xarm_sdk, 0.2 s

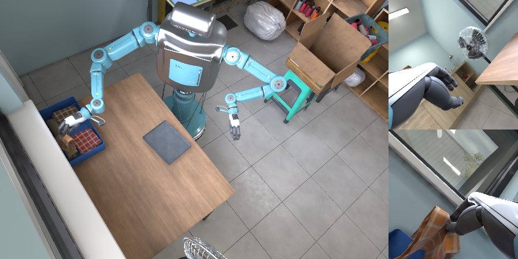R 722 -491 197, 60 -44 -67, 54 -39 74, 0, tips 14 35 125, 18 50 125, 5 50 126. L 426 379 114, 59 26 -77, -70 -31 -64, 28, tips 15 -25 125, 21 -68 125, 4 -68 125. Base. Camera 1244 135 1505, -50 0 -87, -23 97 13
right.set_servo_cartesian([721.6, -490.9, 196.6, 132.0, 0.0, 54.0])
right.set_gripper_position(1)
right.move_thumb(14.5, 35.1, 124.9)
right.move_index(18.4, 50.0, 125.4)
right.move_middle(4.8, 50.4, 125.7)
left.set_servo_cartesian([426.3, 378.6, 113.7, -140.1, 0.0, -66.2])
left.set_gripper_position(247)
left.move_thumb(14.6, -25.4, 124.5)
left.move_index(20.9, -68.2, 125.1)
left.move_middle(4.2, -68.4, 125.2)
base.move(0.0, 0.0, 0.0)

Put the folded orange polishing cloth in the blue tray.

right.set_servo_cartesian([725.7, -496.1, 188.6, 132.0, -0.1, 54.1])
right.set_gripper_position(0)
right.move_thumb(17.6, 58.7, 116.0)
right.move_index(19.6, 34.4, 118.7)
right.move_middle(4.9, 42.6, 121.5)
left.set_gripper_position(249)
left.move_thumb(14.8, -24.8, 124.5)
left.move_index(20.8, -68.3, 125.1)
left.move_middle(4.2, -68.5, 125.1)
